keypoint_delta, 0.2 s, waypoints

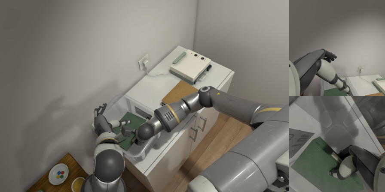R -172 933 424, -72 49 49, 42 87 -26, 25, tips 12 18 104, 17 56 105, 3 56 105, -10 57 102, -23 71 92. L -164 533 315, 31 60 73, 82 22 -53, 81, tips 13 10 103, 18 -89 104, 3 -89 105, -11 -90 102, -24 -88 86. Camera 1798, -11 81 58, 99 13 0

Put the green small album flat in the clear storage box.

R494508502518537495516516494t500499500i500501499m500501499r500501499 L500499499500500501500500501
